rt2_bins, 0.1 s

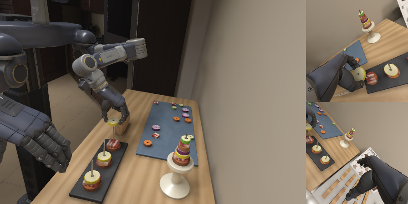R 443 -433 273, -1 1 -100, 88 48 0, 96, tips 15 -12 123, 21 106 124, 4 106 125, -13 107 122, -28 104 102. L 410 -57 151, 0 0 -100, -95 -32 0, 41, tips 15 -17 125, 23 -73 125, 6 -73 125, -10 -42 56, -22 -42 51. Base. Camera 717 -625 542, -24 88 -42, 94 32 12

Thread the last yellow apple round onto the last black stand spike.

0 128 128 128 128 128 128 0 128 128 128 128 128 128 128 128 128 128 128 128 128 128 128 129 128 126 128 128 128 186 128 128 128 128 128 128 128 128 128 128 128 128 128 128 128 128 128 128
